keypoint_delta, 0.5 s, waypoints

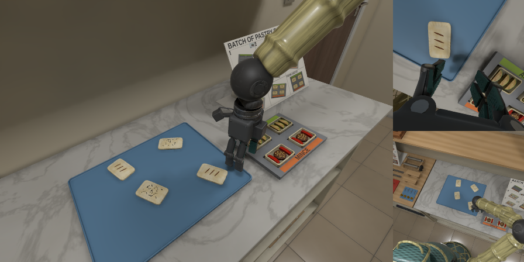R 103 431 394, 0 100 1, 62 0 79, 68. Base. Camera 499, -4 65 76, 100 6 0

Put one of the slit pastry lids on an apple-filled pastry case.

R418512484513499488481501508 B500500500
